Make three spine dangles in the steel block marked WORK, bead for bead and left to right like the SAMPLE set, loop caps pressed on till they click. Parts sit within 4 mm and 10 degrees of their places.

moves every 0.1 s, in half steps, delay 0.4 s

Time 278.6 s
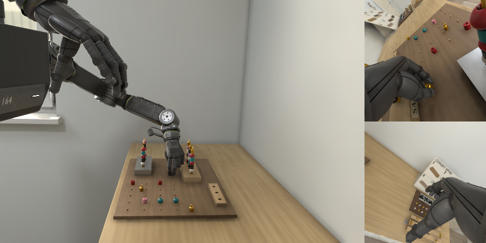C511 R465510354500600500600500491081t513490603i518589604m503590605r489590602l476588586e384486311 L491598500500600500474500597007t513472605i520452606m505453606r491467555l482467550e422533550

Lm500503499
Li500503499r500499499
hold
L498490500
L496474500
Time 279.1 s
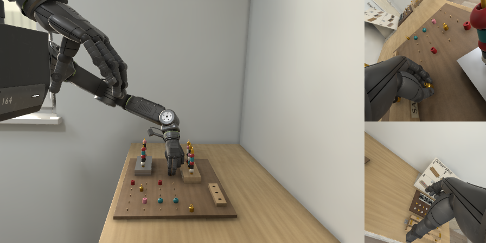C511 R465510354500600500600500491081t513490603i518589604m503590605r489590602l476588586e384486311 L491598500500600500474500597006t513470604i520451605m505453605r492466553l482466548e422533550

L484448502
L462422505
L441400509
L423388512
L413388511
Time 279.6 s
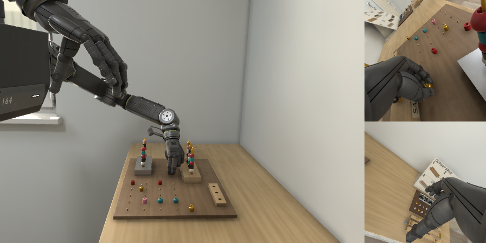C511 R465510354500600500600500491081t513490603i518589604m503590605r489590602l476588586e384486311 L491596500500600500474500597005t513471604i520452605m505453605r492466551l482467546e422532550

L404396510
L408420509
L420450508
L442476507
L466490504
